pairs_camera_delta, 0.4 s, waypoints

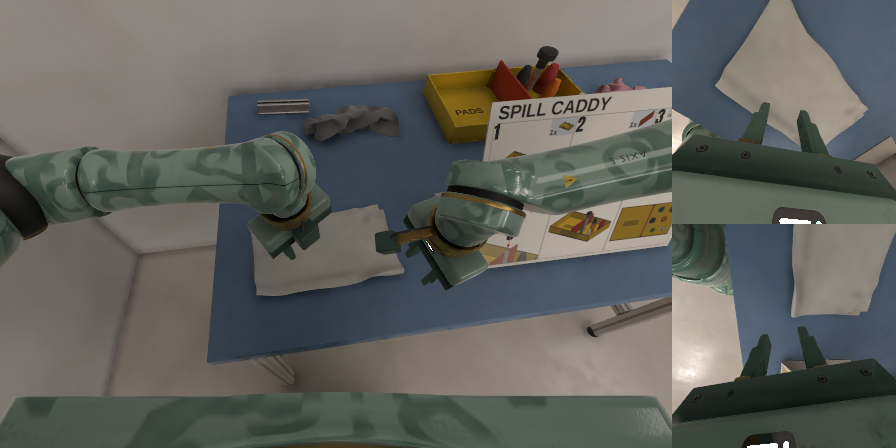R 137 65 488, -4 43 90, -42 -82 38, 39. L -60 33 522, 4 43 90, 75 -61 26, 40. Base. Head 0 57. Camera 541, 0 -54 -84

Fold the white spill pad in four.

R: position x=+27 y=-1 z=-19 rotation rx=-5.3 ry=-3.5 rz=-9.3 | L: position x=+22 y=-25 z=+8 rotation rx=-4.3 ry=+11.2 rz=+23.5 | base forward=+0 left=+0 turn_left=+0.0
